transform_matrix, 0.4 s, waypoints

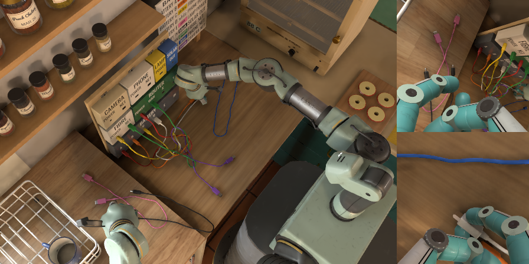R 641 -233 19, 0 -38 -93, 3 93 -38, 19, tips 0 27 101, 11 6 146, -11 5 146. L 486 339 298, 58 -27 -77, 70 -32 64, 21, tips 0 -28 102, 12 -7 146, -11 -7 146. Base. Camera 148 435 1333, 27 -36 -89, -77 -64 2
right matrix: -0.999 0.033 -0.003 0.641 0.032 0.925 -0.378 -0.233 -0.009 -0.378 -0.926 0.019; gripper: 0.019; thumb: 0.000 0.027 0.101; index: 0.011 0.006 0.146; middle: -0.011 0.005 0.146
left matrix: 0.414 0.698 0.584 0.486 0.910 -0.316 -0.267 0.339 -0.002 0.643 -0.766 0.298; gripper: 0.021; thumb: 0.000 -0.028 0.102; index: 0.012 -0.007 0.146; middle: -0.011 -0.007 0.146
base: 0.000 0.000 0.000

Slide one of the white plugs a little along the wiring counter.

right matrix: -0.960 0.214 0.181 0.620 0.134 0.917 -0.375 -0.232 -0.247 -0.336 -0.909 0.029; gripper: 0.005; thumb: 0.000 0.027 0.100; index: 0.007 0.005 0.144; middle: -0.007 0.005 0.145
left matrix: 0.414 0.698 0.585 0.486 0.910 -0.316 -0.267 0.338 -0.002 0.643 -0.766 0.298; thumb: 0.000 -0.027 0.100; index: 0.012 -0.008 0.146
base: 0.001 0.000 -0.001
